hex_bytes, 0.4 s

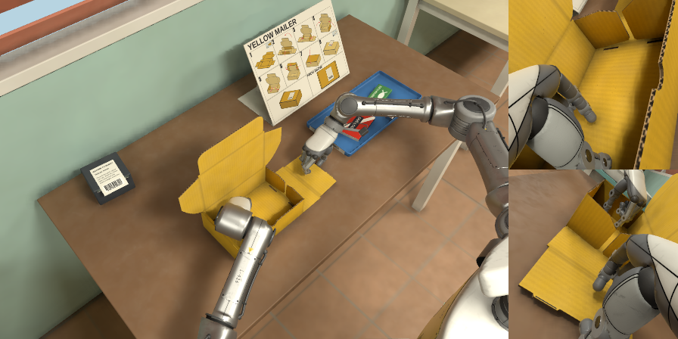R 188 1106 853, -13 98 -12, -73 -18 -66, 24, tips 15 21 123, 17 75 123, 7 47 80, -11 43 71. L -32 1102 643, 0 100 0, -5 0 -100, 27, tips 13 -20 135, 16 -80 135, 7 -47 80, -11 -44 71. Base. Camera 1901, 0 79 61, 100 0 0

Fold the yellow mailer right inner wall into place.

80B93A66274F7F87FCE8E80E8427F2800800800800800800800800800800800800800800800B9D8007F27F2800800800800800800800800800800800800
